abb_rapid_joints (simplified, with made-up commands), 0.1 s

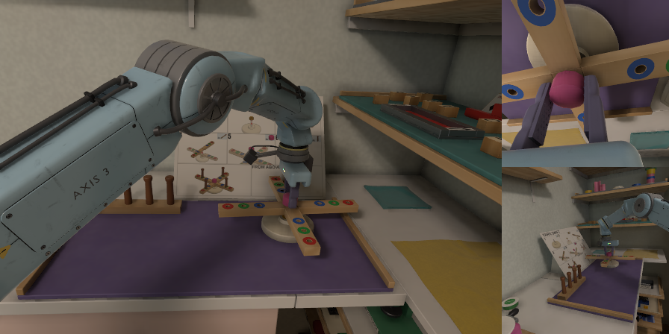R joints 44 58 7 52 -31 83 25, 571 -450 88, 0 0 -100, 100 6 0, 33. Torso joints 520. Camera -78 -294 418, 92 -9 -38, -8 -100 5
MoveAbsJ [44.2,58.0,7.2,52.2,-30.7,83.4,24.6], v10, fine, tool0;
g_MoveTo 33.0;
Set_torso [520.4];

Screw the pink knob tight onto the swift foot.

MoveAbsJ [42.9,58.8,2.4,50.1,-25.9,84.6,49.0], v200, fine, tool0;
g_MoveTo 27.3;
